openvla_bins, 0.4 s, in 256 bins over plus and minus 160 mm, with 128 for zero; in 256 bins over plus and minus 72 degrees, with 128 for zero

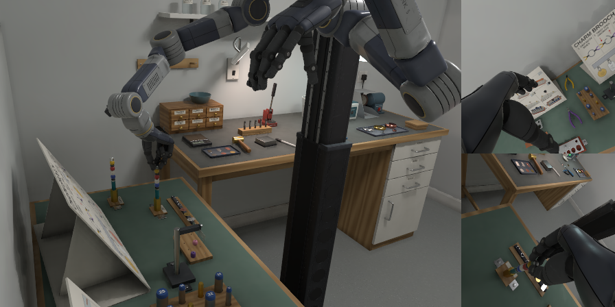R -226 34 1139, -4 93 36, 59 -27 76, 4, tips 15 37 125, 24 55 126, 6 56 126, -10 40 61, -21 39 55. L 88 -122 613, -5 93 36, 88 -13 45, 96, tips 15 12 123, 21 -106 124, 4 -106 125, -13 -107 122, -28 -104 102. Base. Camera 617, 5 -93 -36

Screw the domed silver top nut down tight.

128 128 129 125 184 151 0 128 128 128 128 128 128 128 128 128 128 129 127 128 129 128 128 128 128 128 128 128 255 128 128 128 128 128 128 128 128 128 128 128 128 128 128 128 128 128 128
